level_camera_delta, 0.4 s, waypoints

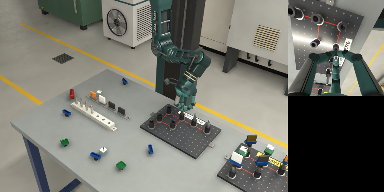R 200 834 1063, -1 100 2, 81 -1 58, 6, tips 0 -12 152, 10 6 152, -9 5 152. Base. Camera 1768, 1 59 81, 100 -2 0

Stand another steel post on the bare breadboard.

R500510500499500500497t500515492i479488485m520488486 B500500499
